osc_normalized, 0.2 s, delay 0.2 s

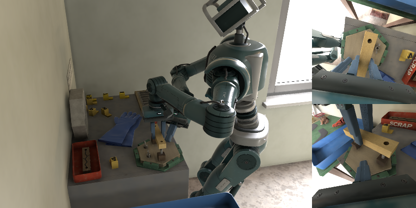R 250 309 51, 13 82 -56, 99 -15 0, 0. L 274 367 99, -1 0 -100, 86 51 0, 27. Base. Camera -42 1309 716, 29 -85 -44, -95 -32 -1

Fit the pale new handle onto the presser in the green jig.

[0.000, 0.000, 0.000, 0.000, 0.000, 0.000, 1.00, 0.000, 0.001, -0.027, 0.000, 0.000, 0.000, 1.00, 0.000, 0.000, 0.000]
